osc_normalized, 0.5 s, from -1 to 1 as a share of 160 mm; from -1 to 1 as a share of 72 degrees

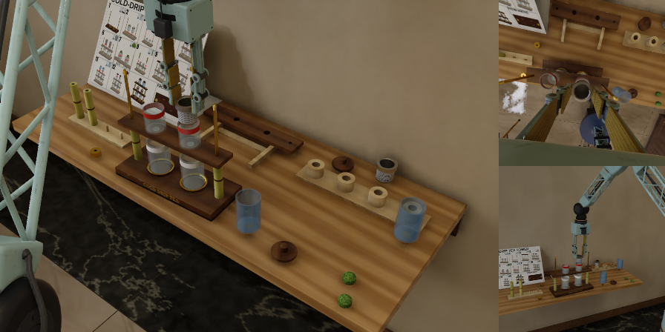R 782 164 282, 0 0 -100, -21 -98 0, 53. Base. Camera -164 -387 957, 72 30 -63, 39 -92 0

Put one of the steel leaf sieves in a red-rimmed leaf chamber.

[-0.001, -0.001, -0.232, 0.003, -0.006, 0.000, 0.51, 0.000, 0.000, 0.000]
